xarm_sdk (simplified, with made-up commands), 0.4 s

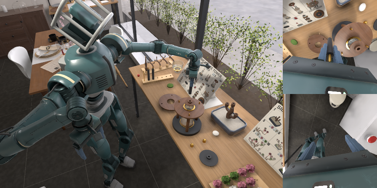R 268 -369 431, 0 0 -100, -12 -99 0, 97. L 519 337 279, -1 0 -100, 17 -99 -1, 19. Base. Camera 651 -659 1053, -34 67 -66, 91 40 -7
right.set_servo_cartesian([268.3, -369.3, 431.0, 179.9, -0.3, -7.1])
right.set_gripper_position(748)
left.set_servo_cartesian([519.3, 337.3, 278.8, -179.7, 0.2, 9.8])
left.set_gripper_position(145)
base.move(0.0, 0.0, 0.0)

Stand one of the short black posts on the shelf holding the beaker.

right.set_servo_cartesian([268.3, -369.4, 430.9, 180.0, -0.3, -7.1])
left.set_servo_cartesian([583.9, 279.2, 296.1, -179.7, -0.1, 9.7])
left.set_gripper_position(69)
base.move(0.0, 0.1, 0.0)
